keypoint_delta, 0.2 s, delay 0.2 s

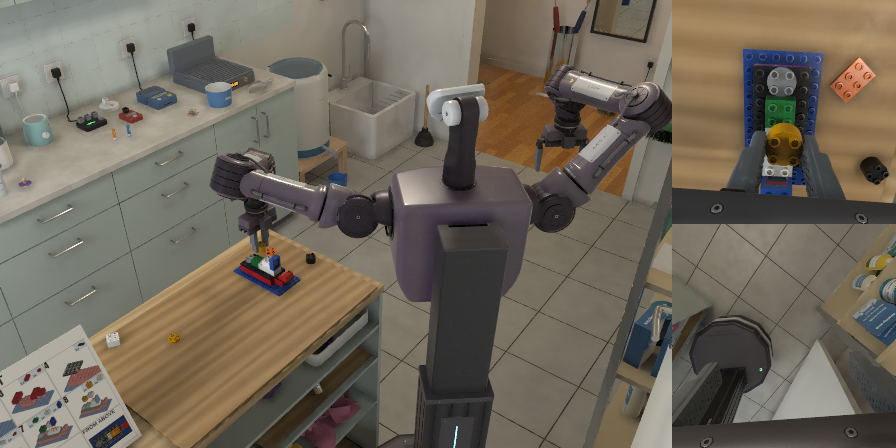R 620 935 1645, 0 100 0, 100 0 5, 110. L -247 1155 1583, 0 100 0, 65 0 76, 30. Base. Camera 1270, -1 56 83, 100 2 0

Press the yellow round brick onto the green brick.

R500500499500499500500499500 L487516502479499480519499525 B500500500
